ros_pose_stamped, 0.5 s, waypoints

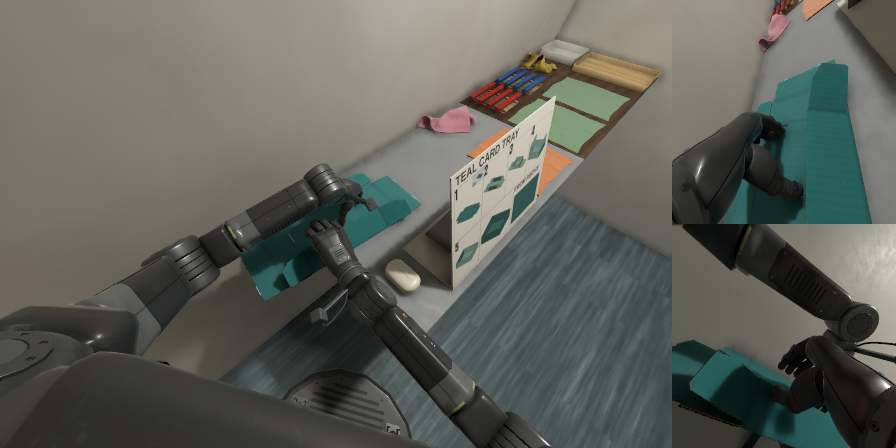R 408 160 856, 52 53 -67, 47 48 74, 26, tips 15 29 123, 21 70 125, 4 70 125, -12 71 122, -28 72 109. L 554 101 818, 2 0 -100, -97 22 -2, 82, tips 13 1 125, 21 -96 125, 3 -96 125, -12 -97 122, -28 -95 107. Base. Head 14 52. Camera 65 14 1413, 59 15 -80, 24 -97 -1
right_pose: {position: {x: 0.4083, y: 0.1601, z: 0.8558}, orientation: {x: 0.346, y: 0.846, z: 0.377, w: 0.152}}
right_gripper: {position: 0.0259}
right_thumb: {thumb_x: 0.0149, thumb_y: 0.0288, thumb_z: 0.1229}
right_index: {index_x: 0.0208, index_y: 0.0695, index_z: 0.1254}
right_middle: {middle_x: 0.0040, middle_y: 0.0697, middle_z: 0.1250}
right_ring: {ring_x: -0.0123, ring_y: 0.0708, ring_z: 0.1216}
right_little: {little_x: -0.0278, little_y: 0.0723, little_z: 0.1090}
left_pose: {position: {x: 0.5541, y: 0.1010, z: 0.8181}, orientation: {x: -0.624, y: 0.781, z: -0.008, w: 0.008}}
left_gripper: {position: 0.0816}
left_thumb: {thumb_x: 0.0131, thumb_y: 0.0009, thumb_z: 0.1245}
left_index: {index_x: 0.0206, index_y: -0.0957, index_z: 0.1255}
left_middle: {middle_x: 0.0034, middle_y: -0.0959, middle_z: 0.1249}
left_ring: {ring_x: -0.0123, ring_y: -0.0969, ring_z: 0.1215}
left_little: {little_x: -0.0275, little_y: -0.0955, little_z: 0.1068}
base: {forward: 0.0000, left: 0.0000, turn_left: 0.000}
head: {pan: 0.245, tilt: 0.909}

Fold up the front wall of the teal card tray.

right_pose: {position: {x: 0.4181, y: 0.1666, z: 0.8400}, orientation: {x: 0.347, y: 0.844, z: 0.378, w: 0.156}}
right_gripper: {position: 0.0317}
right_thumb: {thumb_x: 0.0167, thumb_y: 0.0234, thumb_z: 0.1248}
right_index: {index_x: 0.0208, index_y: 0.0697, index_z: 0.1254}
right_middle: {middle_x: 0.0041, middle_y: 0.0703, middle_z: 0.1248}
right_little: {little_x: -0.0277, little_y: 0.0722, little_z: 0.1090}
left_pose: {position: {x: 0.5528, y: 0.1006, z: 0.8095}, orientation: {x: -0.627, y: 0.779, z: -0.009, w: 0.007}}
left_gripper: {position: 0.0828}
left_thumb: {thumb_x: 0.0207, thumb_y: 0.0024, thumb_z: 0.1244}
left_middle: {middle_x: 0.0039, middle_y: -0.0961, middle_z: 0.1254}
left_ring: {ring_x: -0.0124, ring_y: -0.0971, ring_z: 0.1215}
left_little: {little_x: -0.0278, little_y: -0.0965, little_z: 0.1059}
base: {forward: 0.0004, left: -0.0002, turn_left: 0.001}
head: {pan: 0.249, tilt: 0.908}
